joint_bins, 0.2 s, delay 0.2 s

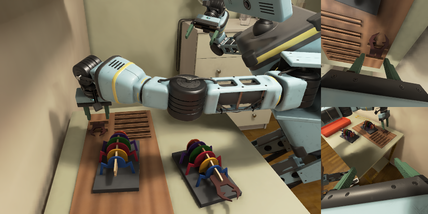R joints 89 57 -7 138 -72 85 0, 382 -186 268, 32 73 -60, 94 -31 13, 110. L joints 125 28 -83 48 99 -84 -52, 714 248 73, 10 -29 -95, 95 31 1, 54. Torso joints 268. Base. Camera 369 927 519, 15 -86 -49, -98 -17 1

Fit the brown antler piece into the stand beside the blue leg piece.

128 128 128 128 128 128 128 255 128 128 128 128 128 128 128 126 128 128 128 128
